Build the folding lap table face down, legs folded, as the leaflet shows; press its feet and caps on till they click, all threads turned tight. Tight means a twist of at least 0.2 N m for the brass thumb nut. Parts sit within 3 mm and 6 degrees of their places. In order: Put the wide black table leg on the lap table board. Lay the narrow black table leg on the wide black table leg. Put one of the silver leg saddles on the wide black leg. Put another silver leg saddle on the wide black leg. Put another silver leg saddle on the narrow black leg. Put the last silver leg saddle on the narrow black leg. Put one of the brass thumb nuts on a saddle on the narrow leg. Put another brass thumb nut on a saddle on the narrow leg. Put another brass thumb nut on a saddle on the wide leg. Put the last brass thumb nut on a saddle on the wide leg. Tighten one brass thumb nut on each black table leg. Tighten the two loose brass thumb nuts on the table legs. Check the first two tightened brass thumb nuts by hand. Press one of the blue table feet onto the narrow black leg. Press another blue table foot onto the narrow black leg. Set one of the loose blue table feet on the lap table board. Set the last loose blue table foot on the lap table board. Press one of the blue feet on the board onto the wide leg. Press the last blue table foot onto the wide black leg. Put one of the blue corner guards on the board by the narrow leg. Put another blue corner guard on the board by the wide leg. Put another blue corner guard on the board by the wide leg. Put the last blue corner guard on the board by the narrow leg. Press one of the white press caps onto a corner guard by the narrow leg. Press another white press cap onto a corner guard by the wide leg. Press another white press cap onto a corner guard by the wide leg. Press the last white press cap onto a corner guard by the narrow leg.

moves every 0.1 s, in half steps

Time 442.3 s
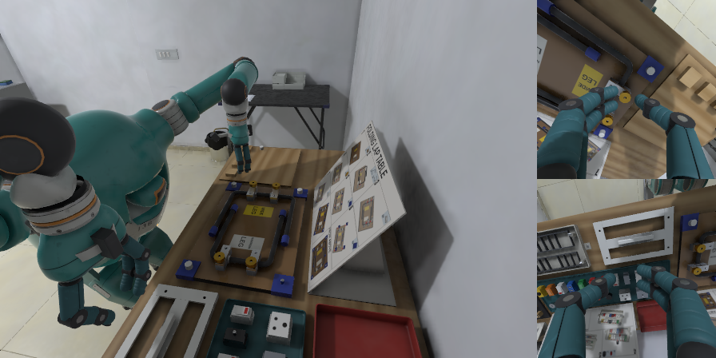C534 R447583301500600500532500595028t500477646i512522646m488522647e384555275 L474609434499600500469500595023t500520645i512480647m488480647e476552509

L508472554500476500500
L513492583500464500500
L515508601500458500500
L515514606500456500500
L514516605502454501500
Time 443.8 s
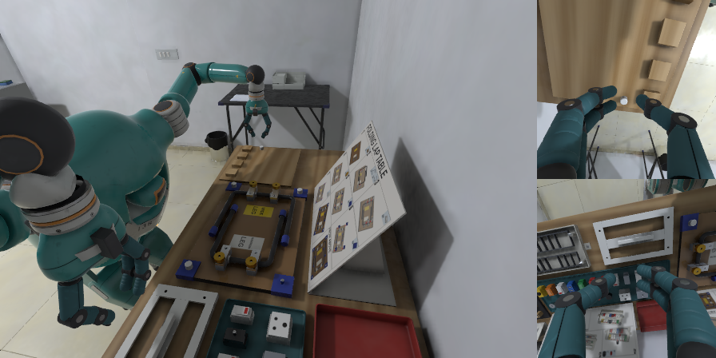C534 R447582301500600500532500595028t500477646i512522646m488522647e384555275 L487616511500600499400500509026t500522645i512479647m488479647e419561542

L507544561503474499500e484500501
L505544533503484499500e496500500
L502538514
L501522503
hold
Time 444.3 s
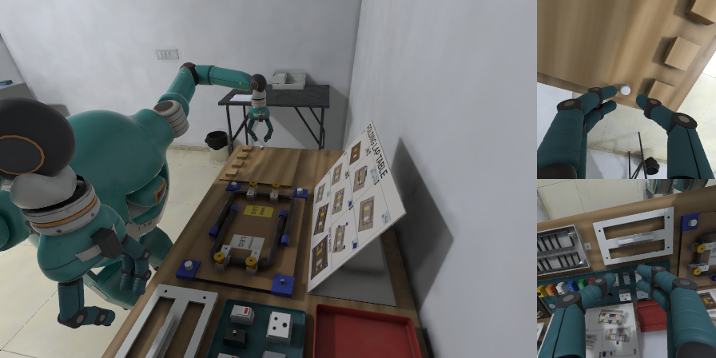C534 R447582301500600500532500595028t500477646i512522646m488522647e384555275 L488626519500600500400500496026t500522645i512479647m488479647e417561542

L498500499500500500500
hold
L500500500
hold
L502506501
L501518503
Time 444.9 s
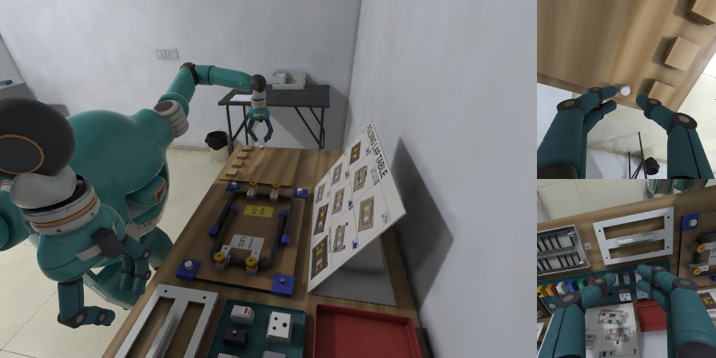C534 R447582301500600500532500595028t500477646i512522646m488522647e384555275 L488626519500600500400500496026t500522645i512479647m488479647e417561542

L501530503
L499534502
L499532502
L499528502
L500520500
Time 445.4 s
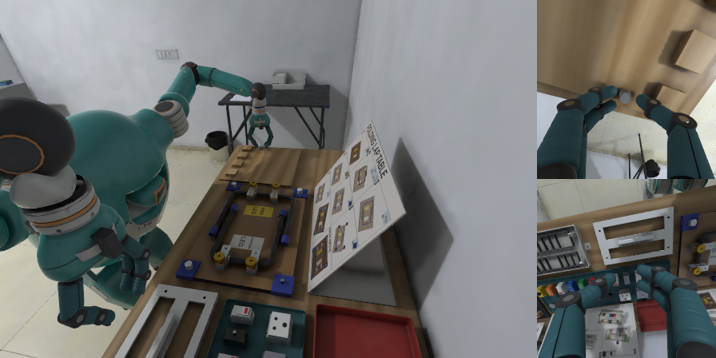C534 R447582301500600500532500595028t500477646i512522646m488522647e384555275 L488635520500600500400500496026t500522645i512479647m488479647e418560542

hold
hold
hold
Lt500495500i500505500m500506500
hold
Lt500495500i500505500m500506500
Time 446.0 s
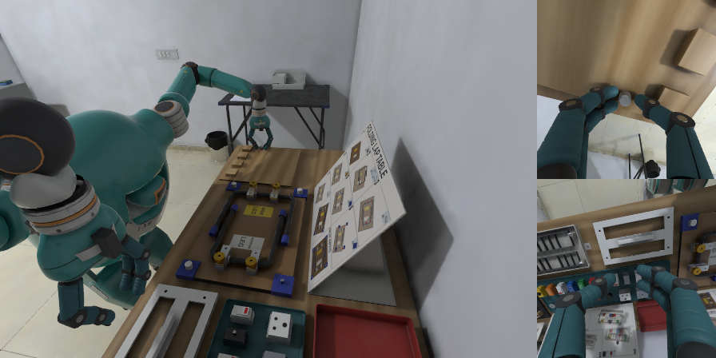C534 R447582301500600500532500595028t500477646i512522646m488522647e384555275 L488636520500600500400500496020t500519645i512482647m488482647e418560542

Lt500495500i500505500m500506500
Lt500495500i500505500m500506500
Lt500495500i500505500m500506500
Lt500501500i500506500m500501499
Lt500501500i500506500
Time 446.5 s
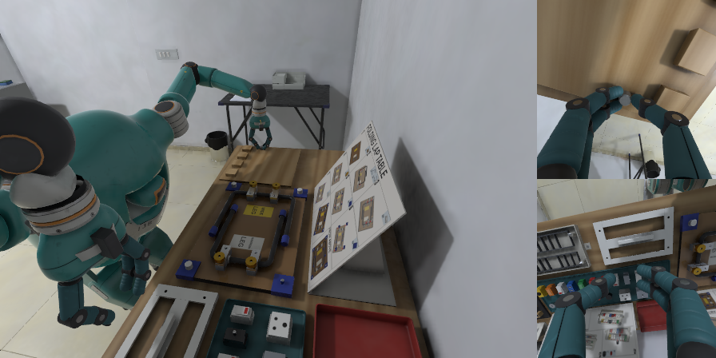C534 R447582301500600500532500595028t500477646i512522646m488522647e384555275 L488636520500600500400500496010t500515646i512488647m488487648e418560542

Lt500496498i500502499m500505498
Lt500491497i500502498m500507498
hold
hold
Li500503499
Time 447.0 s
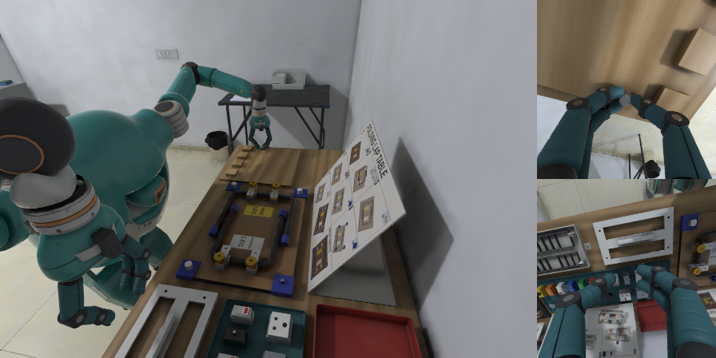C534 R447582301500600500532500595028t500477646i512522646m488522647e384555275 L488636520500600500400500496009t500514646i512488647m488488647e418560542

Li500504499
hold
hold
L500478500e495506502
L501452498e490506502
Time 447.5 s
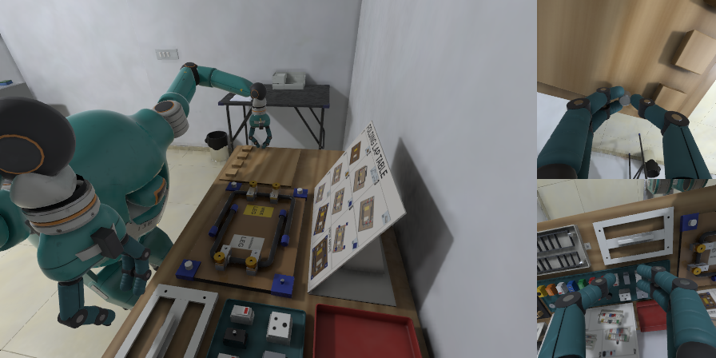C534 R447582301500600500532500595028t500477646i512522646m488522647e384555275 L488632520500600500400500496009t500514646i512489647m488487647e418560542

L501434494e493502501
L500428480e500500500
L505438452
L507458422t500493497i500505498m500507498
L510478401t500492497m500508498
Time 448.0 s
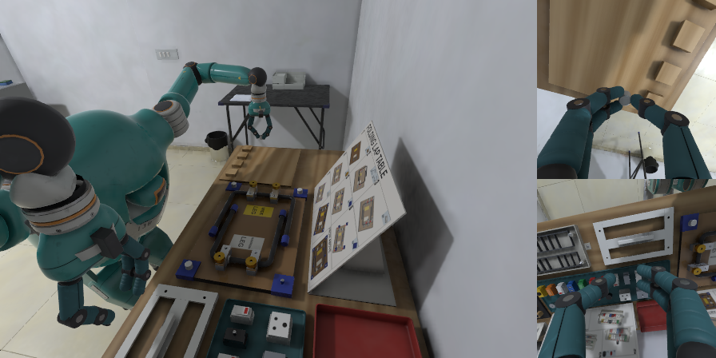C534 R447582301500600500532500595028t500477646i512522646m488522647e384555275 L489617507501600500400501496008t500514645i512489647m488488647e421560542

L510494392t500493498i500504498m500507498
L509500388t500494498
L510500386
L510500386
L510500386
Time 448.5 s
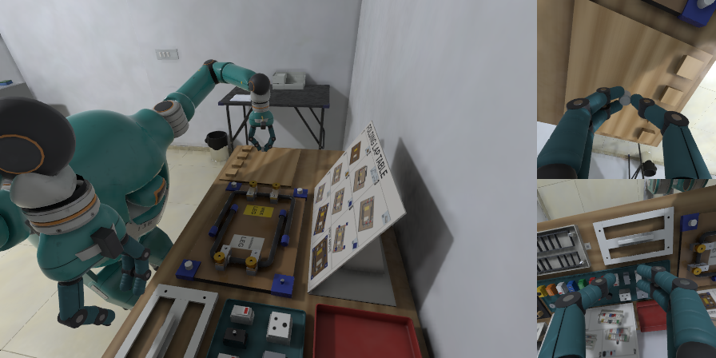C534 R447582301500600500532500595028t500477646i512522646m488522647e384555275 L491617477500600500400500496008t500514646i512489646m488488648e442558537

L509500388
L509502388
L509502388e593494435
L509500388e587486425
L509498388e582488417
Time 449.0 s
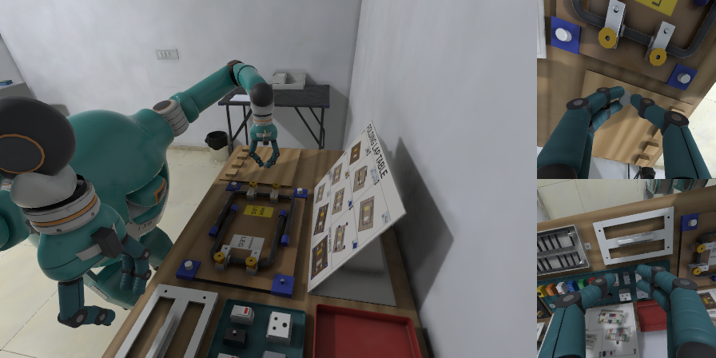C534 R447582301500600500532500595028t500477646i512522646m488522647e384555275 L493617447500600501400500496008t500514646i512489646m488488648e468556520

L508500387498500499500
L509500385
L509500388
L508500387
L507500389e541494396
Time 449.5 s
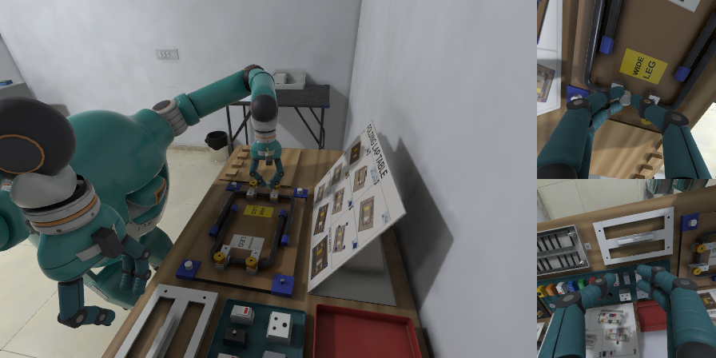C534 R447582301500600500532500595028t500477646i512522646m488522647e384555275 L495617416500600500400500496008t500514646i512489646m488488648e487556494

L509500390
L509500390
L508500387
L508500387t500492497m500508497
L507500389t500491497i500505499
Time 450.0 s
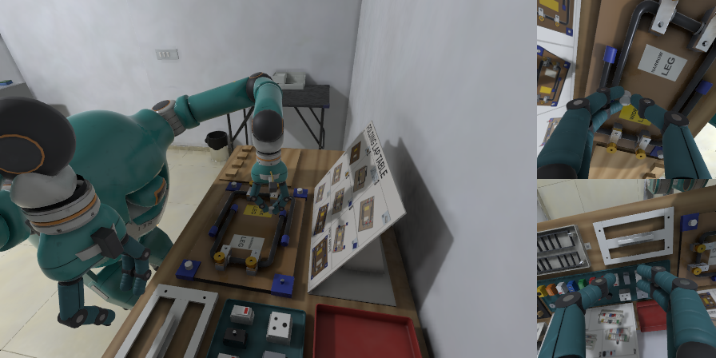C534 R447582301500600500532500595028t500477646i512522646m488522647e384555275 L497617386500600500400500495008t500514646i512489646m488488648e493557464

L509500390e492502388
L509500390i500505498
L507500389
L506502391
L509506394498500499500
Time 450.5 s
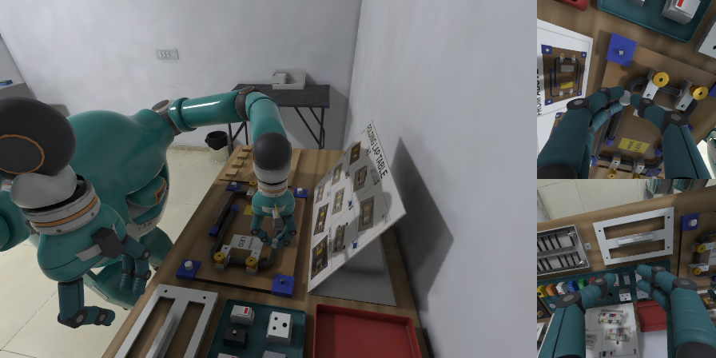C534 R447582301500600500532500595028t500477646i512522646m488522647e384555275 L499617356500600500400500495008t500513646i512489646m488488648e487560433

L508524411
L506542434
L504546462
L503540484
L503524497t500493497i500504499
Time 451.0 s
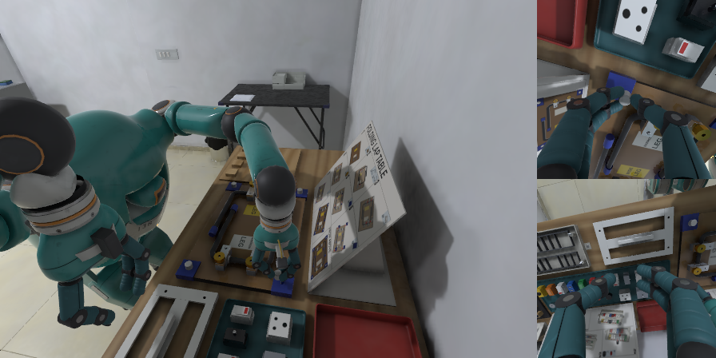C534 R447582301500600500532500595028t500477646i512522646m488522647e384555275 L500627343500600500400500495008t500513646i512489646m488488648e479567415

Lt500494497i500503499m500507497
hold
hold
L509502504m500506498
L517502506
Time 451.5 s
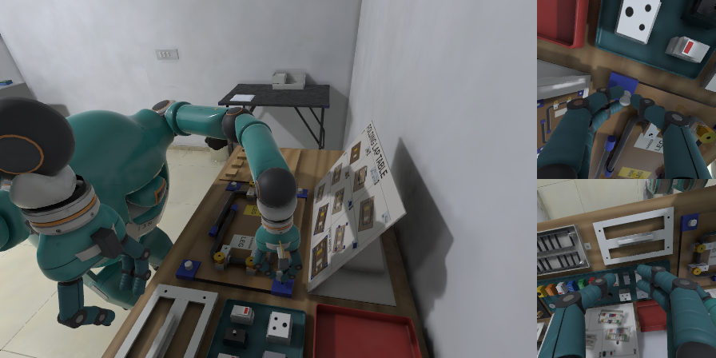C534 R447582301500600500532500595028t500477646i512522646m488522647e384555275 L501628344501600500400500495008t500514645i512489647m488488647e479568416

L514502504
hold
hold
hold
L500508500
L501514498
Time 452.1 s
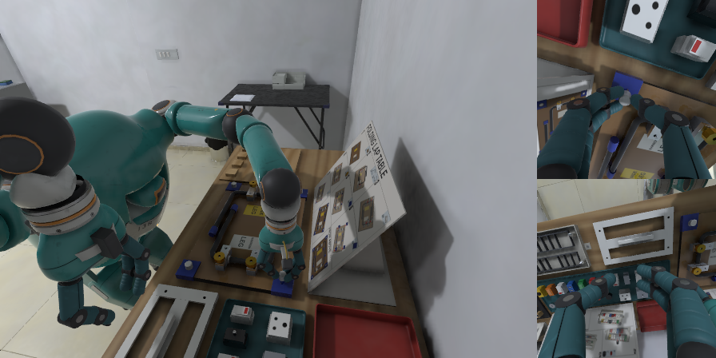C534 R447582301500600500532500595028t500477646i512522646m488522647e384555275 L503629344500600500400500496008t500514645i512489647m488488647e479569416

L501516498
L500512500
L500508500
hold
hold
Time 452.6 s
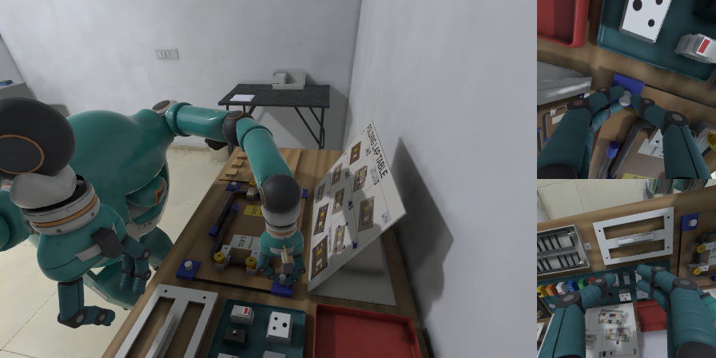C534 R447582301500600500532500595028t500477646i512522646m488522647e384555275 L503631344500600500400500496008t500513645i512489647m488488647e479570415

hold
L500506500t500489496i500507497m500510496
L500512500t500484493i500512495m500515494
L500516500t500482492i500513495m500516493
L502516501i500512495
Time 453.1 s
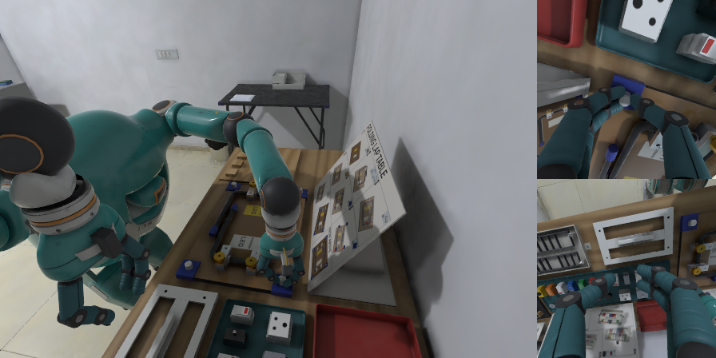C534 R447582302500600500532500595028t500477646i512522646m488522647e384555275 L502633344501600499400501496006t500513645i512490646m488489647e480571415

L502520501t500480490i500513494m500517492
L502522501t500478489i500514494m500518492
L502520501t500477488i500514494m500518492
hold
Li500515493m500519492
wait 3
L502510501
L502500501
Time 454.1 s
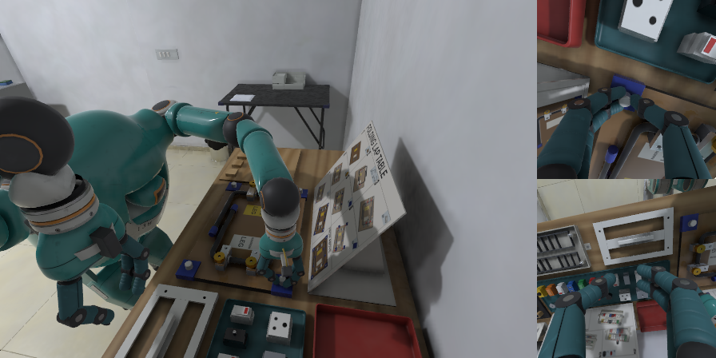C534 R447582302500600500532500595028t500477646i512522646m488522647e384555275 L502633344501600499400501496005t500512645i512491645m488489646e480571415

L502492501
L502486501
L502486501
hold
hold
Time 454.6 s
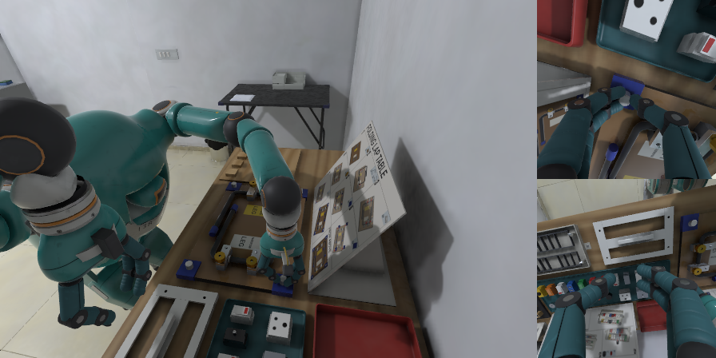C534 R447582301500600500532500595028t500477646i512522646m488522647e384555275 L503632344500600500400500496006t500512645i512490646m488489647e480571416

hold
L498490499
Lt500483492i500512495m500516493
L500496500t500494498i500504498m500505498
L500502500t500501500i500499500m500499500
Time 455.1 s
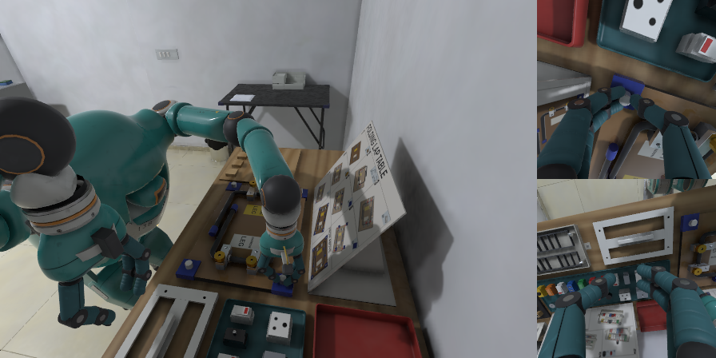C534 R447582301500600500532500595028t500477646i512522646m488522647e384555275 L503632344500600500400500496007t500513645i512490646m488488647e480571416

Lt500502500i500498500m500498500
Lt500502499i500497500m500497500
Lt500503499i500496499m500496499
Lt500506500i500493500m500494499
Lt500504500
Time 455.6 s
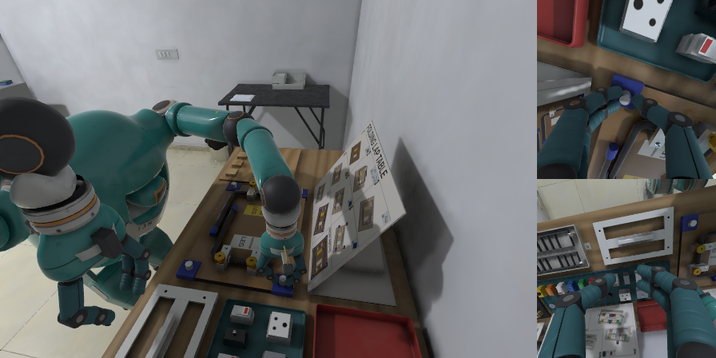C534 R447582301500600500532500595028t500477646i512522646m488522647e384555275 L503632344501600499400500496017t500518645i512485646m488483647e480571416

Lm500497500
L499504502
Lm500501500
hold
hold
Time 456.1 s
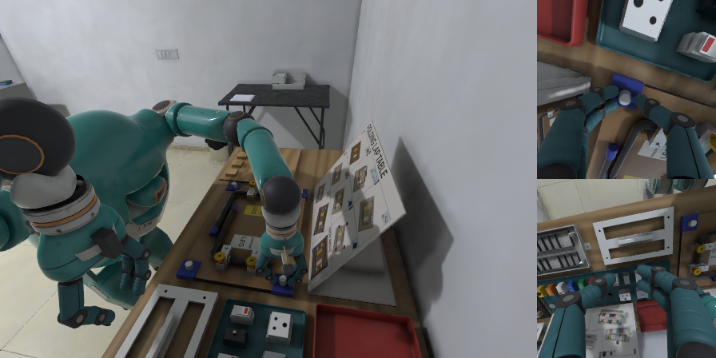C534 R447582301500600500532500595028t500477646i512522646m488522647e384555275 L503632344500600500400500496022t500520645i512481646m488481647e480571416

L500480500t500509500i500491500m500492500
L497458501t500517500i500483500m500483500
L489436504t500518500i500482500m500482500
L480426511
L468418516i500494500
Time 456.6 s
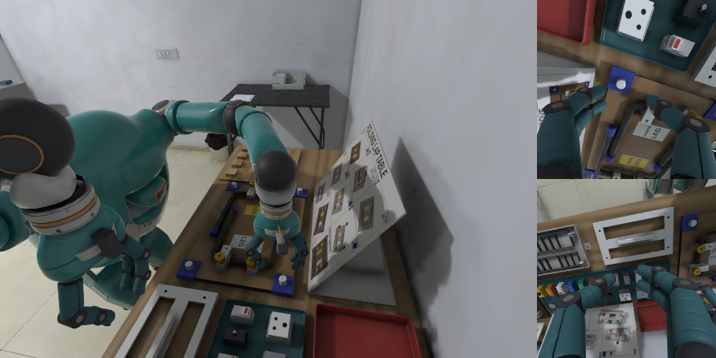C534 R447582301500600500532500595028t500477646i512522646m488522647e384555275 L500618346501600499400501495058t500538645i512463647m488464647e480564418

L454418523
L445420528e505442537
L442420531e501440536
L442424531
L445430528
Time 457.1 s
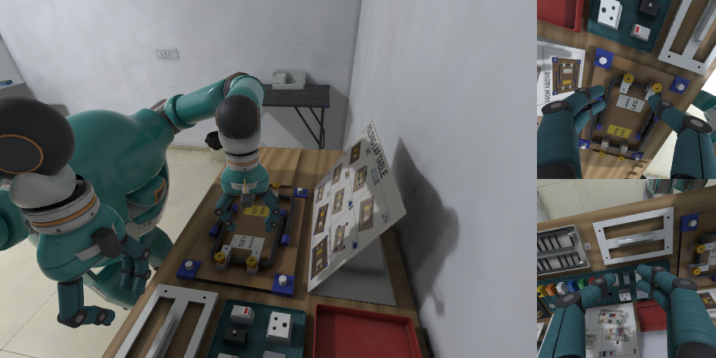C534 R447582301500600500532500595028t500477646i512522646m488522647e384554275 L485597354501600499400501495060t500539645i512462647m488462647e481549427

L459448518
L474466513
L489484506
hold
L500500500
hold
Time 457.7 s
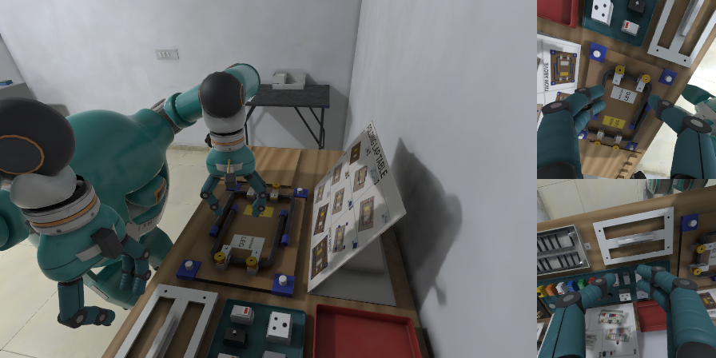C534 R447582301500600500532500595028t500477646i512522646m488522647e384554275 L480590356500600500400500495060t500539645i512462647m488462647e480544430

hold
hold
hold
L501500498
hold
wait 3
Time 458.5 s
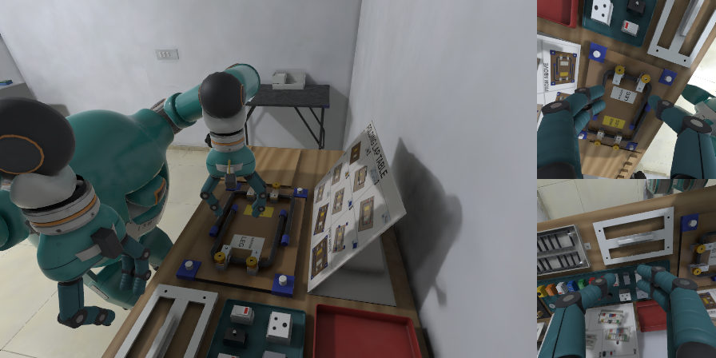C534 R447582301500600500532500595028t500477646i512522646m488522647e384554275 L480590356500600500400500495060t500539645i512462647m488462647e480544430

hold
hold
hold
hold
hold
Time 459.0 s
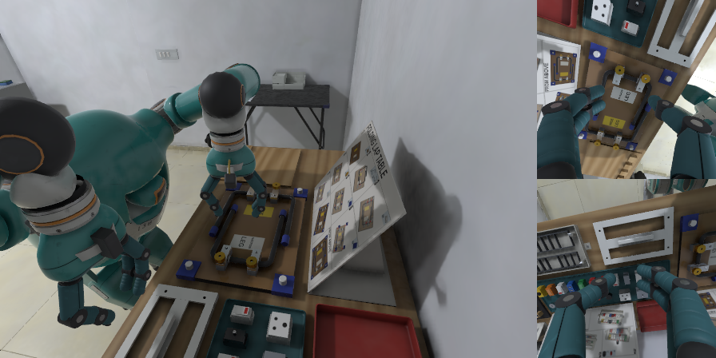C534 R447582301500600500532500595028t500477646i512522646m488522647e384554275 L480590356500600500400500495060t500539645i512462647m488462647e480544430

done
